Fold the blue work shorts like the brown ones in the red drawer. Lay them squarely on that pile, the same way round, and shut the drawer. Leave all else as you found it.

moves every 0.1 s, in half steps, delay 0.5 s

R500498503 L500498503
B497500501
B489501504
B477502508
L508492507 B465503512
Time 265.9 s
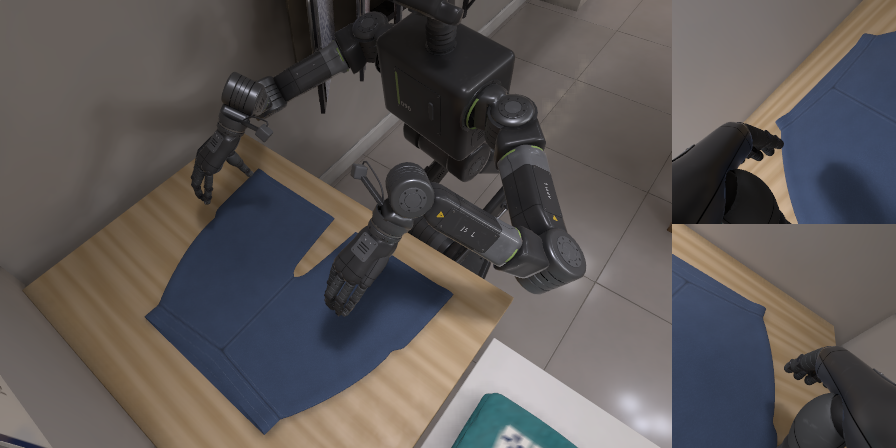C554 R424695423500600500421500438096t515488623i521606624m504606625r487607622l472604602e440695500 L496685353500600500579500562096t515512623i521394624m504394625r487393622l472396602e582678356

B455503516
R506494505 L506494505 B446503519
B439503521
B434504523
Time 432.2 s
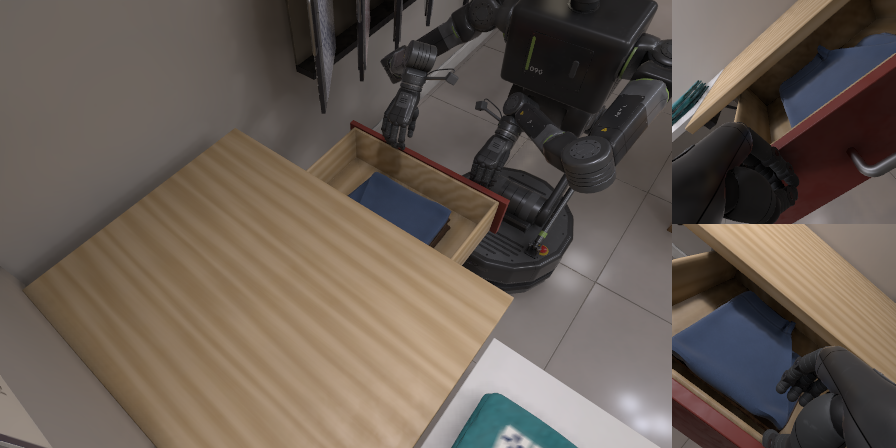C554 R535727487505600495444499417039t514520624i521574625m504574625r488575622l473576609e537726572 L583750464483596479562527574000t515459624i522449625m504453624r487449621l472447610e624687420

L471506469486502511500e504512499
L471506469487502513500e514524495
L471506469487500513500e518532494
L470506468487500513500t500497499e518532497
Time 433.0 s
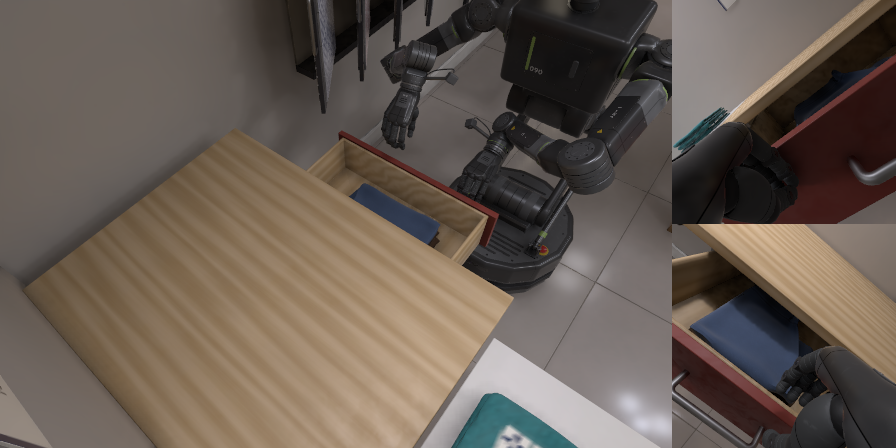C554 R535727487505600495444499417039t514520624i521574625m504574625r488575622l473576609e537726572 L571753453467587462556550566000t515458624i521449625m504452624r487449621l472447610e625691420

L470510465487500513500e520534500
L470510465484500512500m500498501e520532503
L470510465486502511500e518534504
L470510465487500513500e518534504
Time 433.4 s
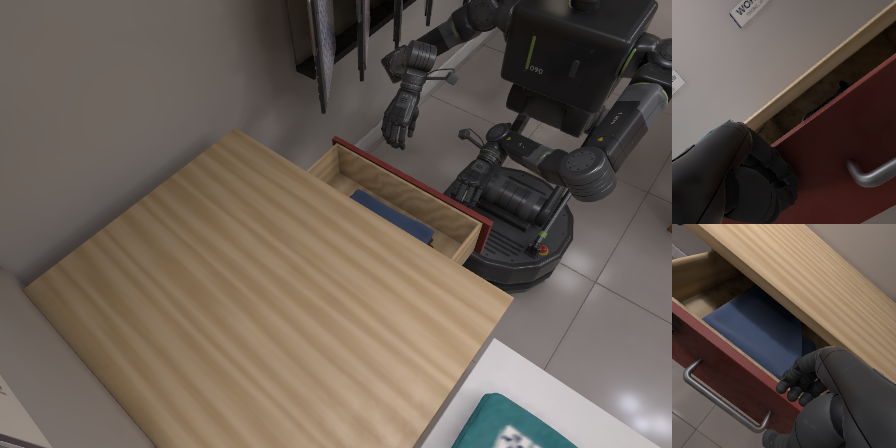C554 R535727487505600495444499417039t514520624i521574625m504574625r488575622l473576609e538726572 L565754447461580454551560561000t515459624i521449625m504452624r487449621l472447610e628698420

L469510463487500513500e516534505
L468508464487500513500e515534509
L469506463487500513500e515532509
L469506463487500513500e514532512
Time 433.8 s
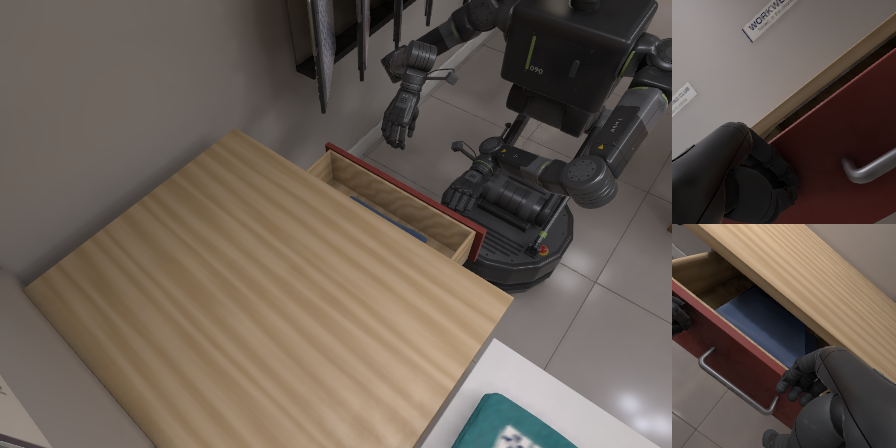C554 R535727487505600495444499417039t514520624i521574625m504574625r488575622l473576609e538726572 L560756441456573447547569556000t515459624i521449625m504453624r487449621l472447610e631703420

L469506463490502510500i500502500e511528511
L468504462492500506500t500497499e510522510
L468504462494500505500i500501500
L467504460494500505500
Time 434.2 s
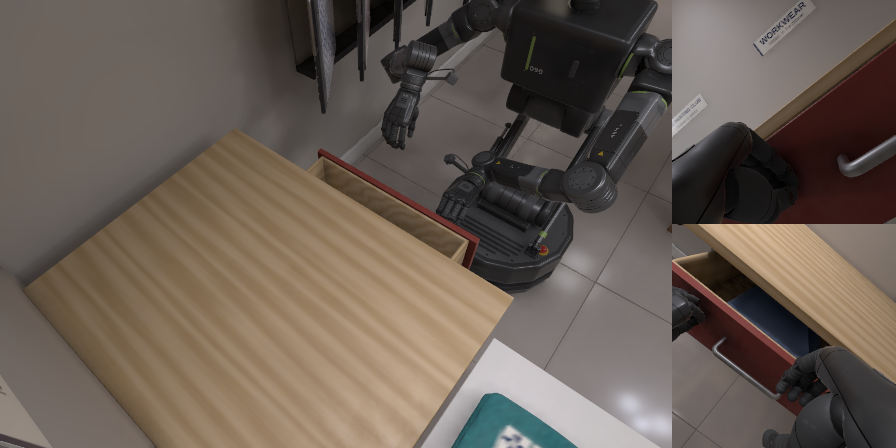C554 R535727487505600495444499417039t514520624i521574625m504574625r488575622l473576609e538726572 L553758434451564441541577549000t515459624i521449625m504452624r487449621l472447610e634710422

L467502460495500506500t501497499
L467502460495500506500
L472500464496500505500t501497499i500499500
L476500468495500504500
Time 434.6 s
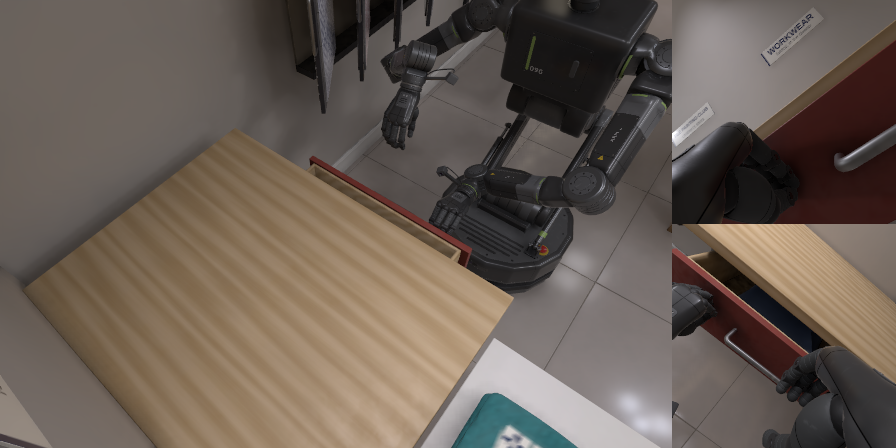C554 R535727487505600495444499417039t514520624i521574625m504574625r488575622l473576609e538726572 L546759426447556437536583543000t514460624i521450625m504451625r487449621l472447610e636716424

L480498475
L485500481497500502500i501498500
hold
Lt501496498
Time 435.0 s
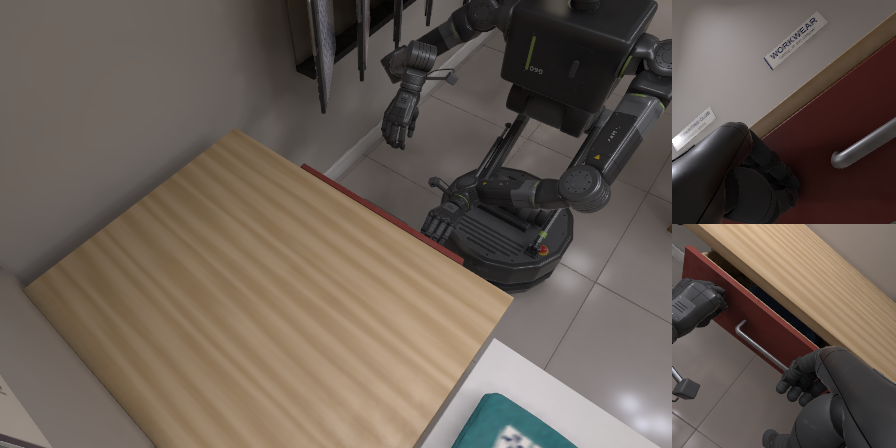C554 R534727487505600495444499417039t514520624i521574625m504574625r488575622l473576609e538726572 L540760419445552435533586540000t514460624i521451625m504451625r487449621l472447610e634716427

hold
Li500497500
hold
L500498497
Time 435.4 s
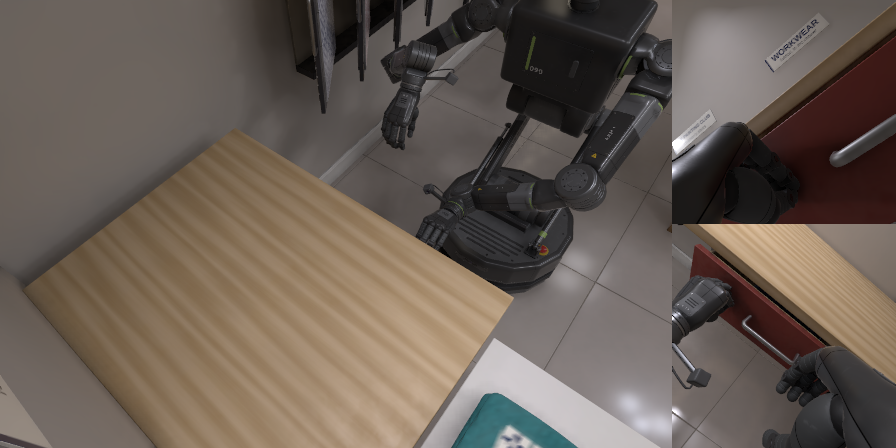C554 R534727487505600495444499417039t514520624i521574625m504574625r488575622l473576609e538726572 L537760415444550434532587538000t514461624i521452625m504451625r487449621l472447610e633717428

L498498494
L495498491t501497499i501497501
L494498489
L494498489i501496501
L493498490e491492502
L493498490t500497499
L493498490
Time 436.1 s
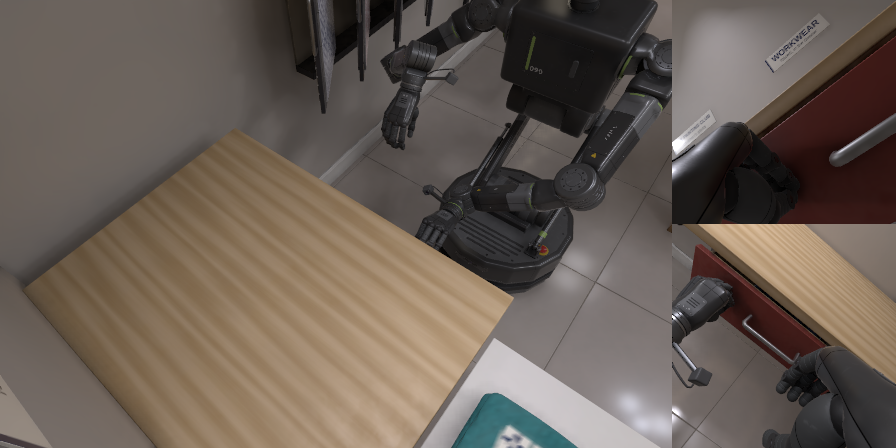C554 R535727487505600495444499417039t514520624i521574625m504574625r488575622l473576609e538726572 L536760415444550434532587538000t514462623i521453625m504451625r487449621l472447610e632717428

L493498490
L494498489
L494498489
L495498491
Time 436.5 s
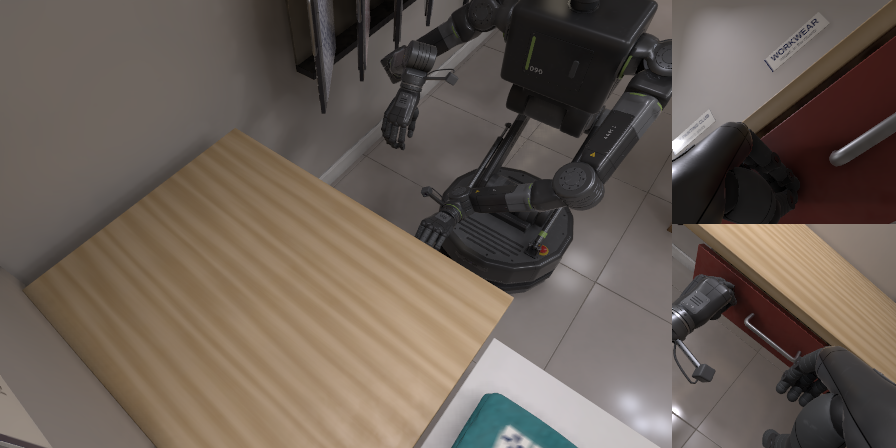C554 R535727487505600495444499417039t514520624i521574625m504574625r488575622l473576609e538726572 L535760413444550434532587538000t514462623i521453625m504451625r487449621l472447610e632716428

L495498491
L495496491
L493496490
L493498490
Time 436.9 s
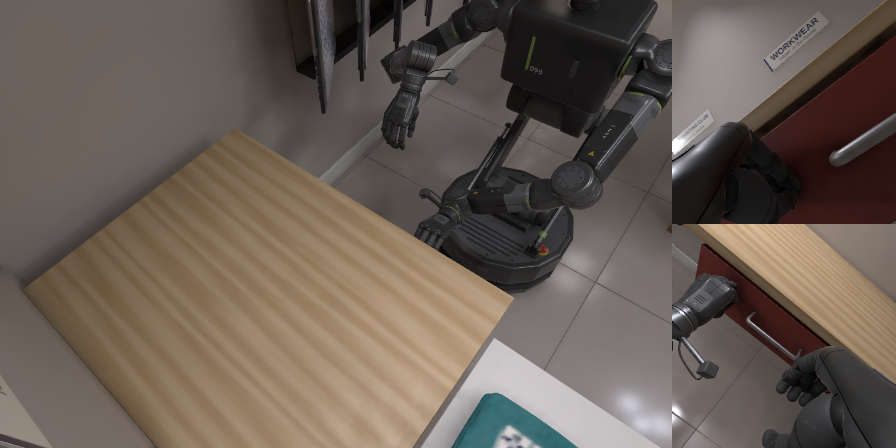C554 R535727487505600495444499417039t514520624i521574625m504574625r488575622l473576609e538726572 L534760412444550434532587538000t513462623i521453624m504451625r487449621l472447610e631716429

L494498489i501495501e500506507
L493498488e503510508
L492500486e502510506
L502500499e499498498
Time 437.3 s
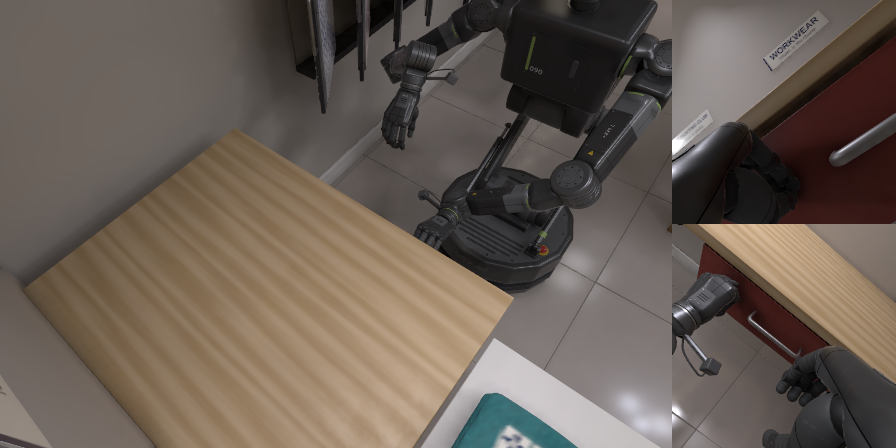C554 R534727487505600495444499417039t514520624i521574625m504574625r488575622l473576609e537726572 L532760410444550434532587538000t513462623i521454624m504452624r487449621l472447610e630715429

hold
hold
hold
hold
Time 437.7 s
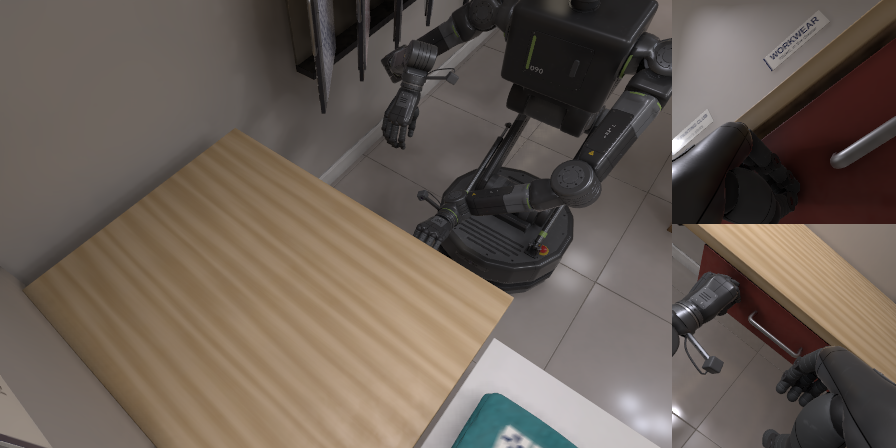C554 R535727487505600495444499417039t514520624i521574625m504574625r488575622l473576609e538726572 L532759410444550434532587538000t513463624i521456623m504454623r487449621l472447610e631717430

hold
Rt501497500i500503500m500503500r500503500l500503500 L508498507
Rt501491500i500508500m500509500r500508500l500506500 L516498518502500499500
Rt500486500i500513500m500514500r500513500l500513500 L529496531503500498500
Rt500483500i500516500m500517500r500515500l500515498 L539492541504500499500t501498499i501493502m500499500
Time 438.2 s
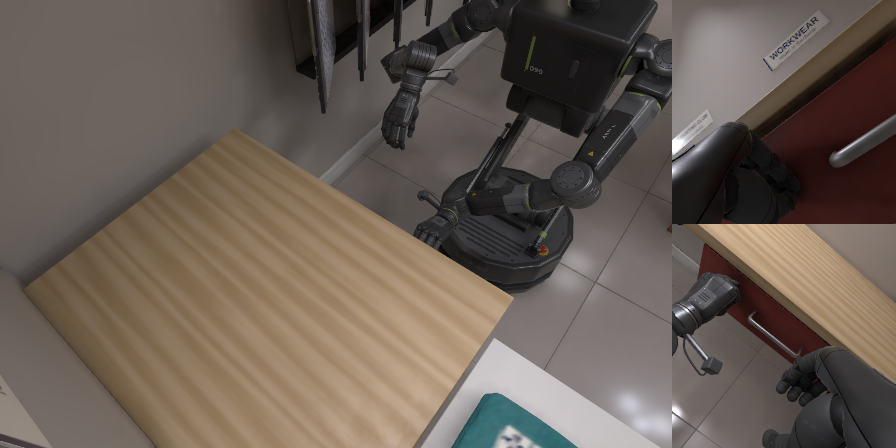C554 R534727487505600495444499417039t514520624i521574625m504574625r488575622l473576609e538726572 L532760410444550434532587538000t513462623i521454624m504452624r487449621l472447610e631716430

Rt500487500i500513500r500513500 L543492545504500499500t500508501i502486503m499489502r499489502l498490502
Rl500506498 L543490543505500496500t500528502i502467504m499469503r499473503l497475502e519500485
L545486539507500492500t500540501i501461502m500461501r499464501l499465499e520492480
L547480535510500490500t501533500i500466499m501472499r501473499l502469495e520488474
L547474535514500489500i498479497r502486498l503484496
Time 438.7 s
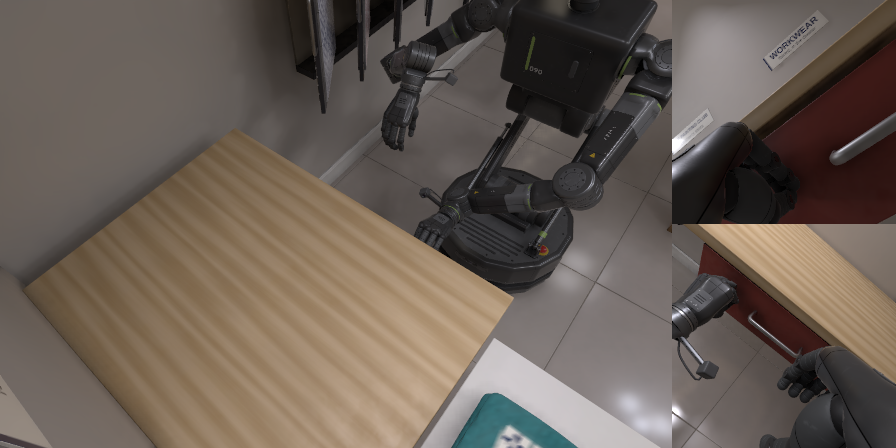C554 R534727487505600495444499417060t515510624i521584625m504585625r488585622l473587610e538726572 L536760414445551434533586539000t513461623i522452625m504451625r487449621l472447610e634717427

L543468533516500488500t501506499i499487497m500492498r501490498l502492497
L542464531516500488500i499490497m500494499
L542464531515500486500i500493498
L539462528516500488500t500499500i500494498e513482480
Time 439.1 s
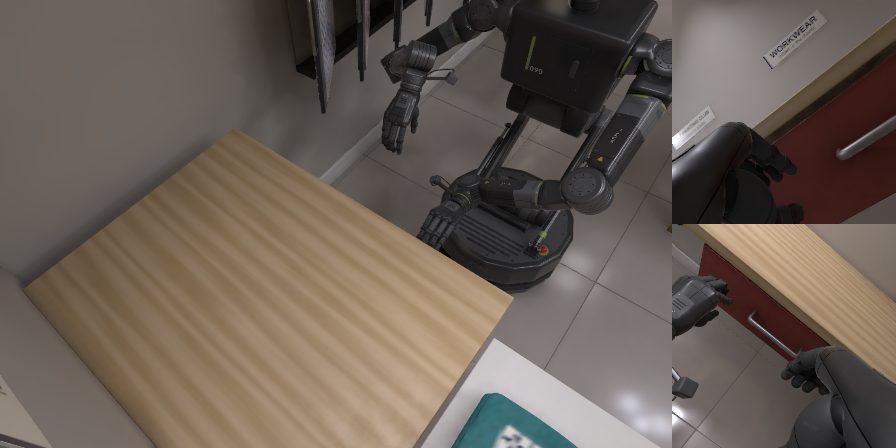C554 R534727487505600495444499417080t515499624i521594625m503594625r488595622l473595607e538726572 L544758423446556437536583542057t514491625i523421629m503417627r486419624l470417611e638716423

L537464525517500487500i500494497e508480481
L534462522517498487500
L536464520516498485500i500497498
L535462519516500485500i500502499
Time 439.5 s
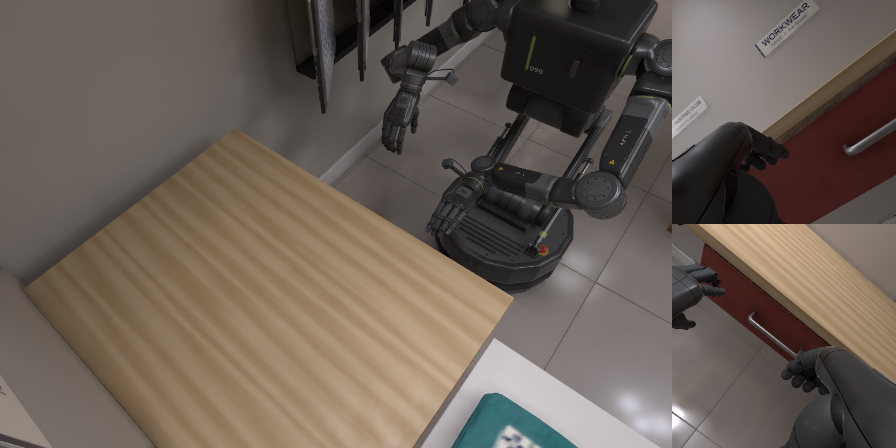C554 R534727487505600495444499417080t515499624i521594625m503594625r488595622l473595607e538726572 L553752430451566443543575551080t515502624i521408628m504406625r487406622l472405607e643714418

L533462517516500485500
L529464515516500488500
L525468513514500489500e503484490
L519476508511500491500
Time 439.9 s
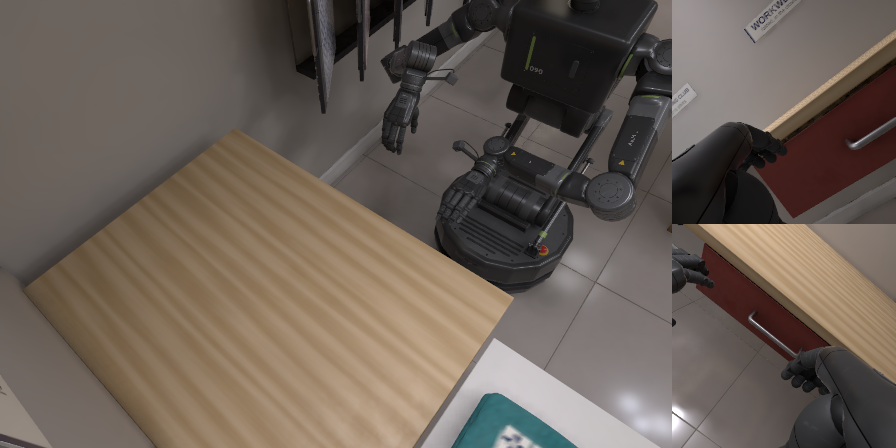C554 R534727487505600495444499417080t515499624i521594625m503594625r488595622l473595607e538726572 L560747434458576450548565558081t515501624i521404626m504406625r487405621l472404607e645711415

L514482505508500494500
L507490502
hold
hold
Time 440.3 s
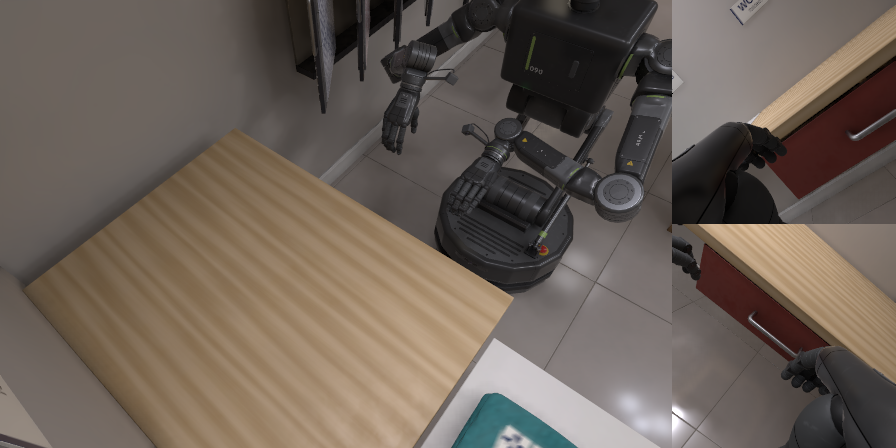C554 R534727487505600495444499417080t515499624i521594625m503594625r488595622l473595607e538726572 L567739438466585460555552566080t514501624i521406625m504406625r487405621l472404607e647708412

hold
hold
hold
hold
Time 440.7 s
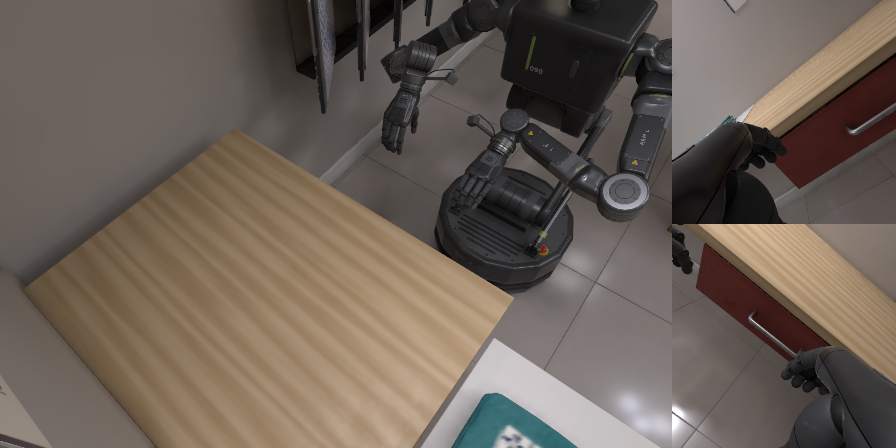C554 R534727487505600495444499417080t515499624i521594625m503594625r488595622l473595607e538726572 L569737439469588464557547568080t514501624i521406625m504406625r487405621l472404607e647707411

hold
hold
hold
hold
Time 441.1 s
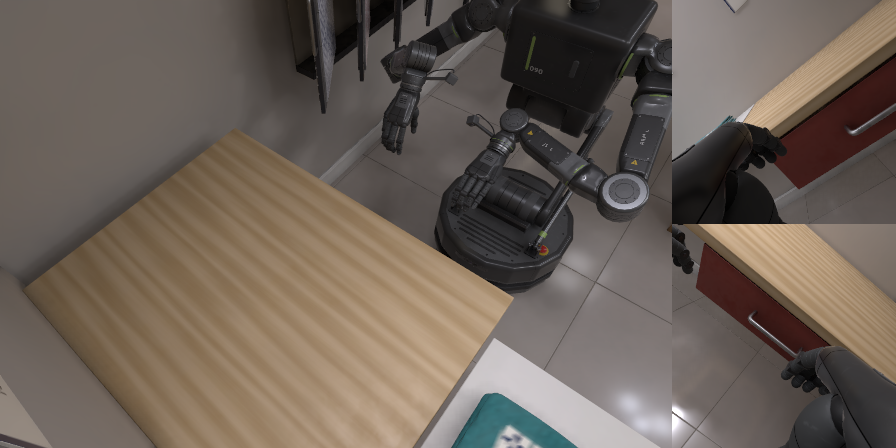C554 R534727487505600495444499417080t515499624i521594625m503594625r488595622l473595607e538726572 L569737439469588464557547568080t514501624i521406625m504406625r487405621l472404607e647707411

hold
hold
hold
hold
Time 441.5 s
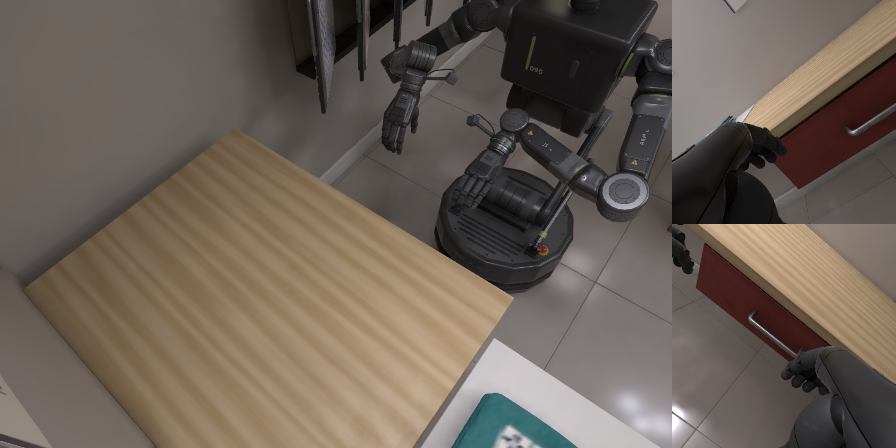C554 R534727487505600495444499417080t515499624i521594625m503594625r488595622l473595607e538726572 L569737439469588464556547568080t514501624i521406625m504406625r487405621l472404607e647707411

done
